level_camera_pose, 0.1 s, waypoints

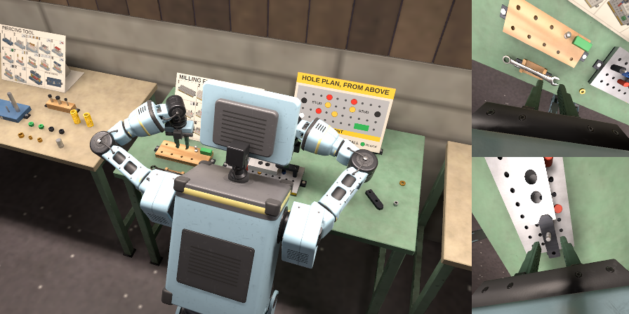R 170 1361 1244, 0 100 0, 34 0 94, 39. L -269 1299 1293, 0 100 0, 99 0 -11, 30. Base. Camera 1468, -3 73 68, 100 4 0
R542840561500600500534500594039 L433825573500600500599500489030 B500500500

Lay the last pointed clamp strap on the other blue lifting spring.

R546835560500600500533500594046 L433825573500600500600500490030
